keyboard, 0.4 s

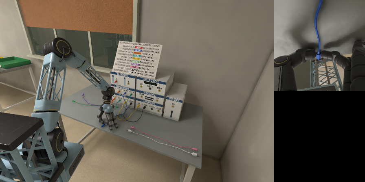R -238 764 885, -8 92 -38, 86 -13 -50, 11, tips 0 -20 158, 30 104 173, 0 14 159, -30 95 176. Base. Camera 774, 2 45 89, 100 -4 0

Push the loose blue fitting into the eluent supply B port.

> a1 f1 z7 index 0 23 -18 middle 0 2 1 ring 0 21 -14
